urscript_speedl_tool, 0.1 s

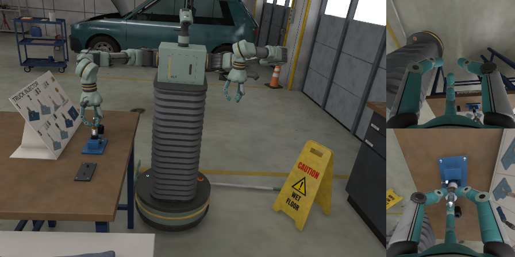R -391 589 1240, 8 100 -5, -85 10 52, 18, tips 0 -16 146, 16 9 146, -16 9 146. L 247 487 1437, 0 100 0, 46 0 -89, 33, tips 0 24 146, 21 -12 147, -22 -13 147. Base. Camera 711, 4 42 91, 100 -8 0

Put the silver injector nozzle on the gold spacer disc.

speedl(in_tool([-0.001, -0.004, -0.013, 0.00, 0.00, 0.00]), a=5) # right
rq_move(248) # right
set_thumb([0.000, -0.035, 0.018]) # right
set_index([0.041, 0.024, 0.027]) # right
set_middle([-0.038, 0.032, 0.022]) # right
speedl(in_tool([0.000, 0.000, 0.000, 0.00, 0.00, 0.00]), a=5) # left
rq_move(194) # left
set_thumb([0.000, 0.000, 0.000]) # left
set_index([0.000, 0.000, 0.000]) # left
set_middle([0.000, 0.000, 0.000]) # left
set_base([0.000, 0.000, 0.00])
